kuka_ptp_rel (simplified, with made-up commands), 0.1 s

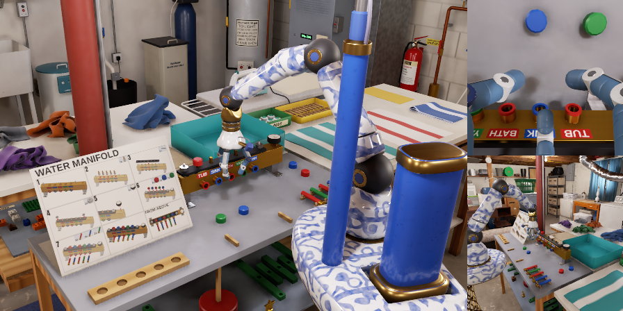R joints -24 30 18 98 -10 54 -38, 428 291 136, -2 0 -100, 9 100 -1, 45, tips 0 -30 146, 26 16 147, -26 15 147. Torso joints 579. Base. Camera -983 645 856, 88 -23 -41, -24 -97 2

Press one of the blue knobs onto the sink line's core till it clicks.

PTP_REL {A1 0.11, A2 -0.28, A3 -0.25, A4 3.50, A5 -0.37, A6 -3.55, A7 0.51}
GRIP(45.0)
